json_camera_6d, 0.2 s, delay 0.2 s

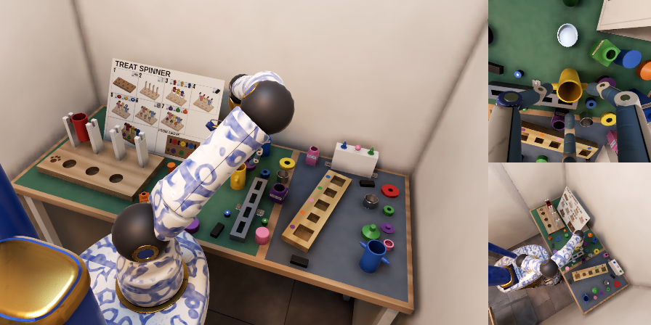R -15 -8 1115, -5 75 66, 62 -49 61, 60, tips 0 -38 147, 33 19 147, -33 19 146. Base. Camera 838, 5 -75 -66
{"arm": {"position": [-0.015, -0.008, 1.115], "rotation": [-0.781, -0.438, 0.446, 0.623, -0.494, 0.606], "gripper": 0.060, "thumb": [0.000, -0.038, 0.147], "index": [0.033, 0.019, 0.147], "middle": [-0.033, 0.019, 0.146]}, "base": [0.000, 0.000, 0.000]}

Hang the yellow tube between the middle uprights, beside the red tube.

{"arm": {"position": [-0.017, 0.009, 1.129], "rotation": [-0.781, -0.438, 0.446, 0.623, -0.495, 0.606], "gripper": 0.060, "thumb": [0.000, -0.038, 0.147], "index": [0.033, 0.019, 0.147], "middle": [-0.033, 0.019, 0.146]}, "base": [0.000, 0.000, 0.000]}
